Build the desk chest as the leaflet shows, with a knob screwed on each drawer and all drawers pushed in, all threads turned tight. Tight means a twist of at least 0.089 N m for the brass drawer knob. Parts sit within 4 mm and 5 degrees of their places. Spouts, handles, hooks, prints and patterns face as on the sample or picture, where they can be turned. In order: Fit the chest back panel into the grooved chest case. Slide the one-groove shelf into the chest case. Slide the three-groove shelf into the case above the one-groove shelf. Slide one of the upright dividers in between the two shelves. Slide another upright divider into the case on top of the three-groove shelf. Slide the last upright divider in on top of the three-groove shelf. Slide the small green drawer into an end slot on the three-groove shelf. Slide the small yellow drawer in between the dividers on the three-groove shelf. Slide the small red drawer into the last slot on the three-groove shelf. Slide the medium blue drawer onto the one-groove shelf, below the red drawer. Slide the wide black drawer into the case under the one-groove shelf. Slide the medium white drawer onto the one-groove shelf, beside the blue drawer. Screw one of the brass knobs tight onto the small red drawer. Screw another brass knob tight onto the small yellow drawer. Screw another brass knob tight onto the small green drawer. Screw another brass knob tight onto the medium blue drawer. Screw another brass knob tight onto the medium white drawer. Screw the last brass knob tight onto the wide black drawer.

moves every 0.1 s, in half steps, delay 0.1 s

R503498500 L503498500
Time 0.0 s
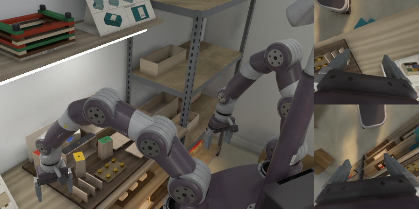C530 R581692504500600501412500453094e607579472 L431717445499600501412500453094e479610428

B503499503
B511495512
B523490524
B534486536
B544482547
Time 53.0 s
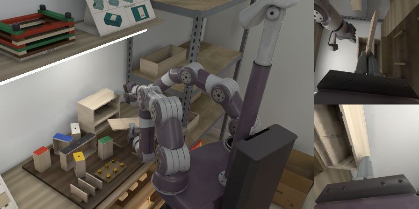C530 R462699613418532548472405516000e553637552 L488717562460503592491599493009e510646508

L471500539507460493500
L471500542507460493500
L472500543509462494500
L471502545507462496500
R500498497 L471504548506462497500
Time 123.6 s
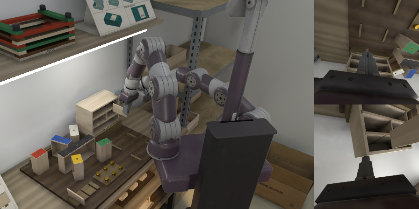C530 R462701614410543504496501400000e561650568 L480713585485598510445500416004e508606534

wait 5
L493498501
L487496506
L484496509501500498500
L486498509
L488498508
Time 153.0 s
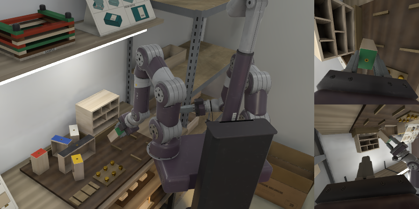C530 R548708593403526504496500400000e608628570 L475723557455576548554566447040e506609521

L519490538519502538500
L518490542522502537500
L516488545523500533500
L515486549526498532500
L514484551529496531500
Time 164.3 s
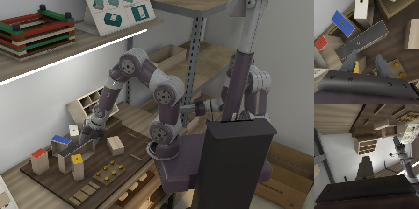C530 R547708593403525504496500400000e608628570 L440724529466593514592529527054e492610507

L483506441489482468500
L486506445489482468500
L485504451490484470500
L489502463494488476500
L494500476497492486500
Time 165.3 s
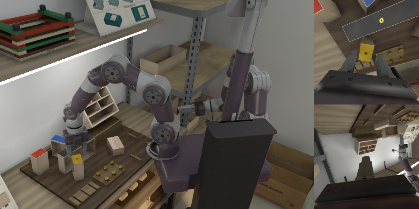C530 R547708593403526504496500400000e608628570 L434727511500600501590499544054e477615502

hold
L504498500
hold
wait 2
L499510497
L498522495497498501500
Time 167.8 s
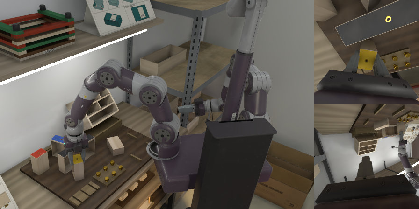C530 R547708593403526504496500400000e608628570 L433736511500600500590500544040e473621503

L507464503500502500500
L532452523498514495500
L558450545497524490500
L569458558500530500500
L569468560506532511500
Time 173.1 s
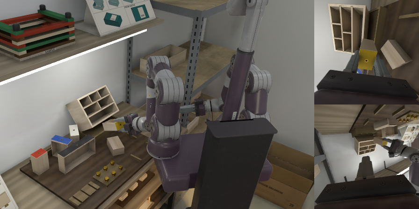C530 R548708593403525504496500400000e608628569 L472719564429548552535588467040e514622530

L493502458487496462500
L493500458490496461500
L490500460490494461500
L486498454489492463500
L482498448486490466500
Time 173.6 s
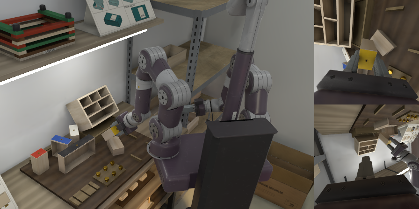C530 R548708593403525504496500400000e608628569 L469720553450575544563566459040e508609516

L478496442478488470500
L473496438472486474500
L467500437472486474500
L461504435472488474500
L453512434473488470500
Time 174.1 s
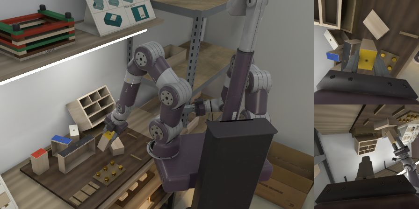C530 R548708593403525504496500400000e608628569 L463720539469592523582538457040e504603508

L446518435478486470500
L442530440484482470500
L444540447485480473500
L455538461489484480500
L470530477494490489500
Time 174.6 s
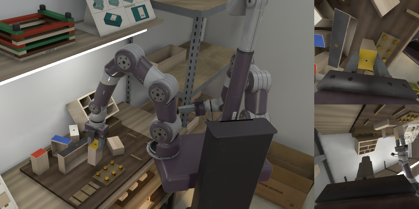C530 R547708593403526504496500400000e608628569 L450726523494600504593507465040e486608508

L487516490498494495500
hold
hold
L502498501
hold
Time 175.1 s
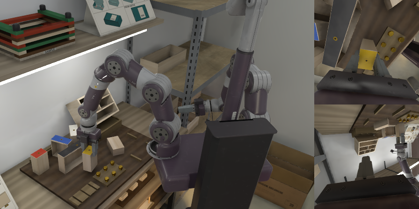C530 R547708593403526504496500400000e608628569 L446730520500600500595500470040e480612508

hold
L503508499499500502500
L503518499497502501500
L502524501
L500524500
L501520498499500502500
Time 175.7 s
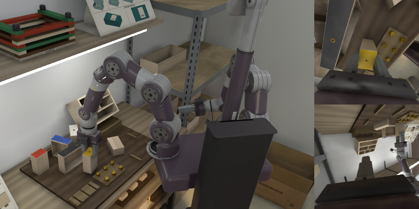C530 R547708593403526504496500400000e608628569 L446734521500600499595500469040e478615510

L501510498
L503504499
L503504499500500500516
hold
hold
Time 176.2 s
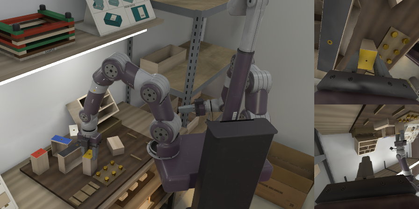C530 R548708593403525504496500400000e608628569 L446737520499600499595500469055e476617510

hold
hold
hold
hold
hold
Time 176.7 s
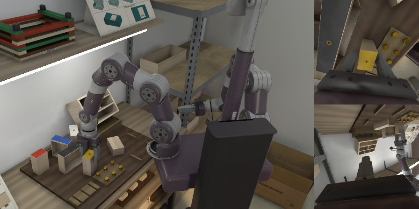C530 R547708593403526504496500400000e608628569 L446737521499600499595500469056e476617510

L503498497
L503496497
hold
hold
hold
R491500501500500496500 L503482499
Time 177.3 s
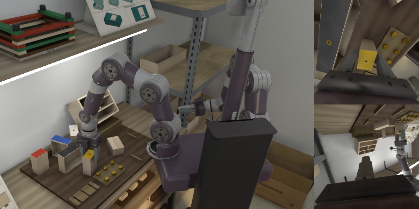C530 R547708593403526504496500400000e608628569 L446737520499600499595500469056e476617510

R475500503500498489500 L503464499
R448504507499492480500 L500446504502502505500
R425508511500488472500 L499438514505504509500
R411514518499488470500 L494438541510506519500
R408516526499490470500 L494446564515508527474
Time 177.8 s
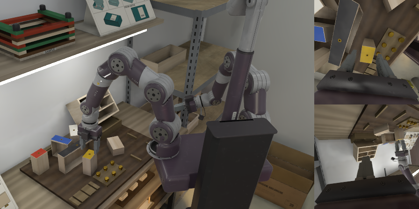C530 R535709595408540498502500400000e600625567 L445726523495600501594505467056e483610509

R407520534499494471500 L499450584518512531500
R410520542500498474500 L507456591520514530500
R414520547501502477500 L510466582522512530500
R416520553502504479500e466516504 L509476568524510531500e525486512
R423518558505506483500 L510480562525510529500
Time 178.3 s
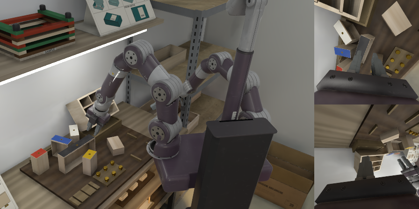C530 R510715605420560495505498400000e584629569 L445715544469593519585536462030e496603511

R430516562506506485500 L511480569524510531500
R449514551504506489500 L512478578522510532500
R470506537503506493500 L509470585516510535500
R488502519 L506462593514510534500
L500456603513508531500
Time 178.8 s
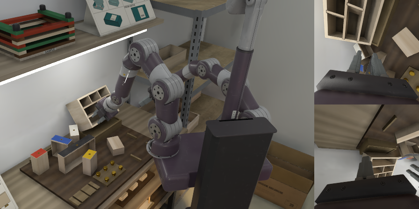C530 R496718618427569500501500400000e574639573 L447709563447576537567565464030e501603516

R503498499502502501500 L494452607511506526500
L486450604507504520500
L481448600504500517500
L481448591502498512500
L484458571501498507500
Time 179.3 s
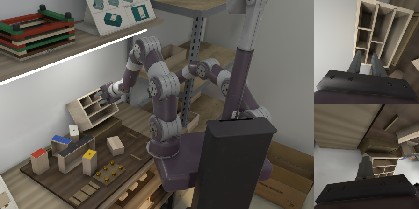C530 R496718618427568501500501400000e573639573 L443697589434562543552578467030e503604528

L490472546500500504500
L496484520501500503500
hold
hold
hold
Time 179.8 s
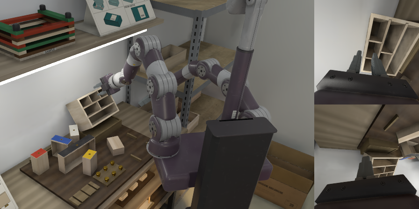C530 R496718618427568501500501400000e573639573 L441692598433560542551580467030e504605532

L491504505
L481512514
L473520519
L470524522502500501500
L467528523
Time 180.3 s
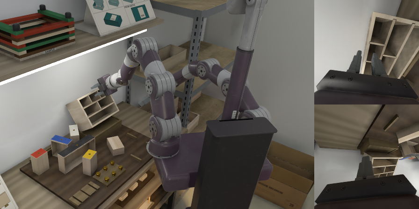C530 R496718618427568501500501400000e573639573 L436695601433560542551580467030e501608535

L465530523
L465530523
L465530523
L468528522
L471524519
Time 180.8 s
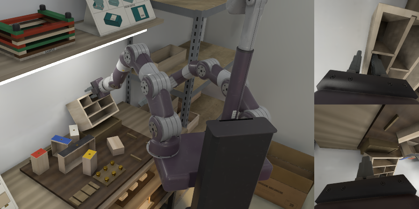C530 R496718618427568501500501400000e573639573 L427704608432560543551580468030e493617542

L477518514
L483514510
hold
hold
L503496499
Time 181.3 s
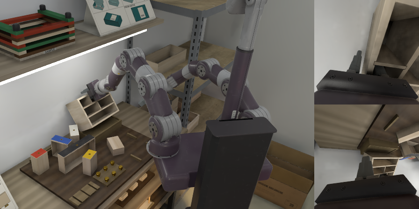C530 R496718618427568501500501400000e573639573 L422709611433560543551580468030e489623545

hold
hold
L503496499500500500470
hold
L503498497
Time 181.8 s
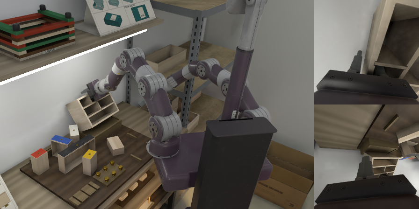C530 R496718618427568501500501400000e573639573 L422709611433560543551580468015e489623545

L501494498
hold
hold
L503490497501500503500
L506486496503500508500
L510484491506500511500
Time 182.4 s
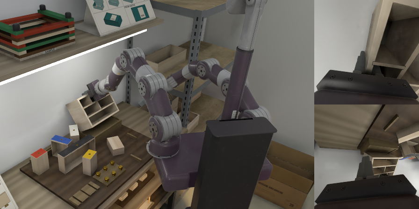C530 R496718618427568501500501400000e573639573 L422709611432560543551580468013e489623545

L513484488507500514500
L516484487509500516500
L518486488509500516500
L518488488509500516500
L516490487509500516500
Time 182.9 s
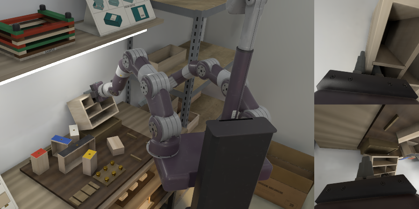C530 R496718618427568501500501400000e573639573 L425706609426547547540588475013e492623544

L518492488510500517500
L520492487510500517500
L520494487510500517500
L519494486511500515500
L521496485511500515500
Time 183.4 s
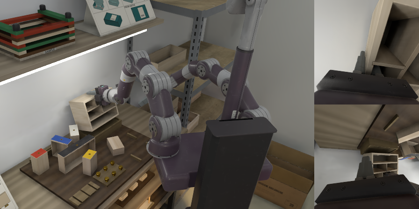C530 R496718618427568501500501400000e573639573 L429704606419530551525595483013e494626545

L524498484510500517500
L524500484510498517500
L521500485509498514500
L515498489507498509500
L512498492504500506500
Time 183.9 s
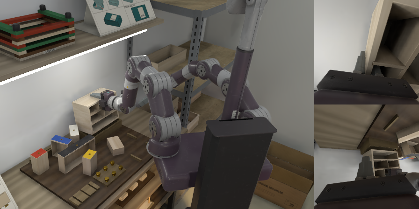C530 R496718618427568501500501400000e573639573 L434704602416513553511599493013e496632548

L507498494
hold
hold
hold
L503496497501500503500
L505496498503500503500
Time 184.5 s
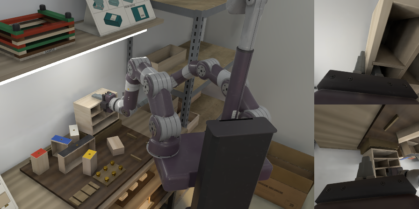C530 R496718618427568501500501400000e573639573 L435704601416509553508600495013e496634548

L507498499503500503500
L507500499503500503500
L509500495502500505500
L509500493504500506500
L509500493504500506500
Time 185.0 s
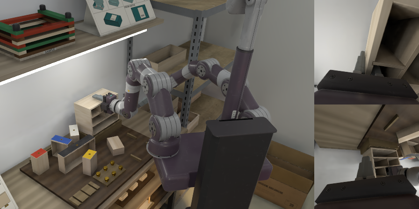C530 R496718618427568501500501400000e573639573 L436705601416505554505600497013e496636549

L509500495504500506500
L509500495504500506500
L509500495504500506500
hold
hold
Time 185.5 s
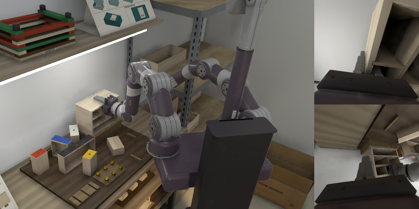C530 R496718618427568501500501400000e573639573 L438706600416500554500600500013e497640550

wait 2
L503496499
hold
L503498499
L503498499501500503515
hold
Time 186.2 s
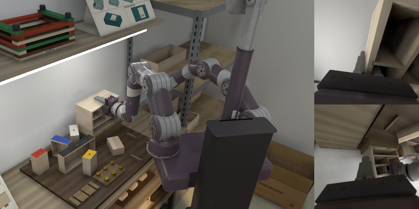C530 R496718618427568501500501400000e573639573 L438706600416499554499600500013e497640551

hold
L501498498500500500500
hold
hold
hold
L517498490
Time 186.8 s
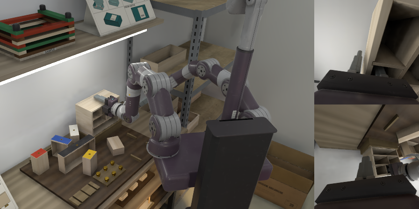C530 R496718618427568501500501400000e573639573 L438706600416499554499600500028e497641551

L532498478
L549496468
L558496463
L561498460
L561500460
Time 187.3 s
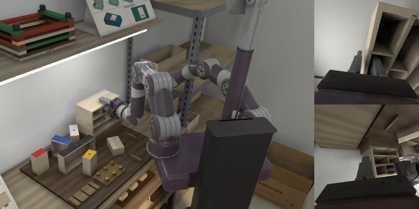C530 R496718618427568501500501400000e573639573 L447706594416499554499600500028e501639550

L555502466495504502500
L545502473488508502540
L531506482477512504540
L516510491468518504532
L508512497466520504500
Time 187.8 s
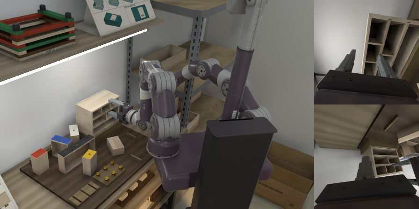C530 R496718618427568501500501400000e573639573 L459708587419503558498600491068e508637550

L508512497467520502500
L510512497465522501500
L510514497465522501500
L508514497466522499500
L510516497466522499500
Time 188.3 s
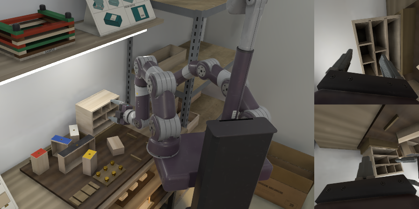C530 R496718618427568501500501400000e573639573 L461711586430521569491592462078e503630544

L510516496467524497500
L510516496467524496500
L509514495467524496500
L509516493467524497500
L509516493466522499500
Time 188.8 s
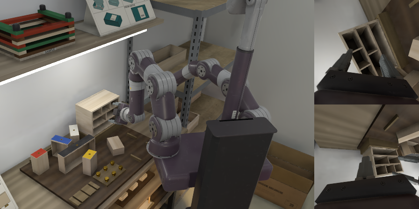C530 R496718618427568501500501400000e573639573 L463716586446544572483577439078e498621538

L509516493464520498500
L507516492463518500500
L506514490463518500500
L506514490463518500500
L506514490464520498500
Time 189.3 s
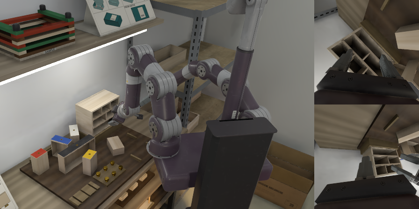C530 R496718618427568501500501400000e573639573 L464721584458566562470555422078e498615534

L506516490465520497500
L506516490465520497500
L507514488465520495500
L507514488466520493500
L505514487465520490500
